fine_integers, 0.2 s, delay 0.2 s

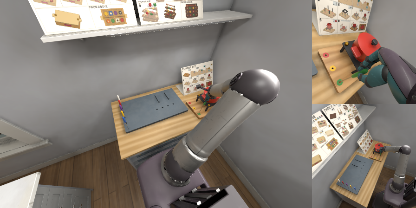R 379 -482 219, 2 -5 -100, 53 -85 5, 4, tips 16 35 124, 23 53 126, 6 56 126, -10 38 60, -21 39 55. Base. Camera 13 120 833, 60 -26 -76, -39 -92 0
37885,-48207,21850,29682,8561,165,443,1590,3530,12397,2348,5347,12560,606,5599,12555,-1001,3800,5961,-2141,3918,5467,0,0,0

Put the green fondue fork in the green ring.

37868,-47526,22508,29267,8020,285,0,1655,4317,12218,2251,4935,12364,596,5211,12400,-1020,3791,5919,-2094,3922,5482,-2,4,-1
